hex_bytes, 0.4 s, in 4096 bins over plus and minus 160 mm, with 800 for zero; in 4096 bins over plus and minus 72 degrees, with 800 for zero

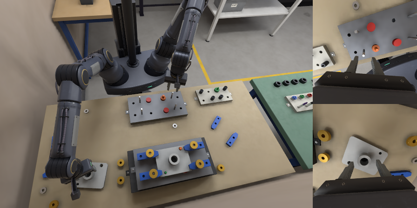R -274 768 70, 0 100 0, -89 0 -46, 68. L 135 709 511, 0 100 0, -98 0 17, 40. Base. Camera 833, 5 87 50, 100 -6 0

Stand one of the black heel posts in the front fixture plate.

8008008008008008006276073B98667F97FF93AA33800800800
